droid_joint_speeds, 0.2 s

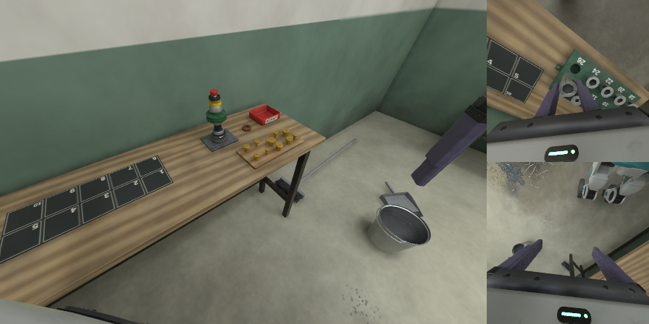R joints 133 58 -110 106 -64 101 -134, 400 -298 326, 0 0 -100, 0 100 0, 128. L joints 88 132 -90 91 86 -85 50, 71 725 140, 0 11 -99, -100 -1 0, 43. Torso joints 374. Base. Camera 149 18 547, 70 15 -70, 21 -98 0

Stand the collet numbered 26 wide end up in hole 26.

[-0.01, 0.00, 0.00, -0.01, 0.00, 0.00, -0.01, 0.00, 0.00, -0.02, 0.00, -0.01, 0.00, 0.00, 0.01, 0.74, 0.000, -0.090, -0.005, 0.17]
